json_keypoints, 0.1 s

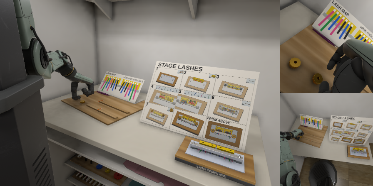R 578 -31 39, 2 -3 -100, 72 -69 3, 20, tips 22 29 128, 23 83 131, 8 53 90, -13 48 80. Base. Camera -353 -259 384, 94 -8 -32, -8 -100 3
{"arm": {"points": [575.8, -28.0, 159.1, 564.0, -17.5, 38.5, 592.9, -45.0, 39.9], "thumb": [22.0, 29.0, 128.4], "index": [22.6, 83.1, 130.6], "middle": [8.3, 52.8, 89.6], "ring": [-13.4, 48.3, 79.8]}, "base": [0.0, 0.0, 0.000]}

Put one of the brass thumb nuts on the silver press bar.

{"arm": {"points": [575.3, -29.3, 156.0, 563.8, -18.3, 35.4, 592.8, -45.8, 36.8], "thumb": [22.0, 28.8, 128.4], "index": [22.6, 83.2, 130.6], "middle": [8.3, 52.8, 89.7], "ring": [-13.4, 48.3, 79.9]}, "base": [0.0, 0.2, 0.000]}
